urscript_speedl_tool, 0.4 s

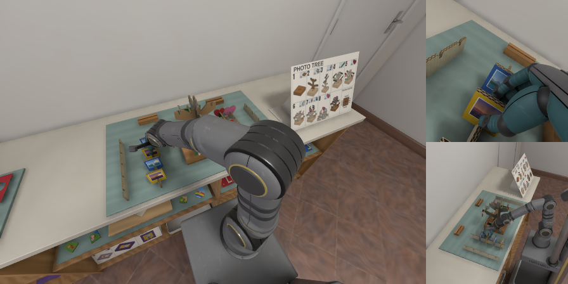R -251 501 367, -29 95 -12, -39 0 92, 17, tips 13 25 105, 18 54 105, 3 54 105. Base. Head -23 51. Camera 577, 0 78 63, 100 0 0

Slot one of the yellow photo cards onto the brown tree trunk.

speedl(in_tool([-0.001, 0.000, -0.001, 0.00, 0.00, 0.00]), a=5)
rq_move(246)
set_thumb([0.000, 0.023, 0.001])
set_index([0.000, -0.020, 0.000])
set_middle([0.000, -0.016, 0.000])
set_base([0.000, 0.000, 0.000])
set_head([0.00, 0.00])
